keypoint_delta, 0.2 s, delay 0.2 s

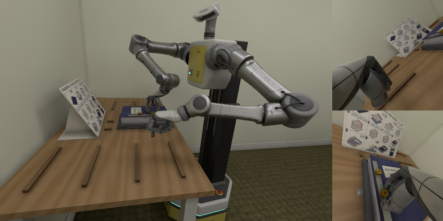R -64 333 976, 1 100 0, -87 1 49, 33, tips 15 26 134, 26 75 135, 7 75 135, -11 44 71. L -35 317 628, -38 93 2, 92 38 -6, 0, tips 22 -47 87, 19 -52 134, 6 -47 80, -11 -43 72. Base. Camera 1180, 2 31 95, 100 -6 0

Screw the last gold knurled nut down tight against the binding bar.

R499499500508500515487499486t500500500i500500500m500500500r500500500 L500500500500500500500500500t500500500i500500500m500501501r500500500
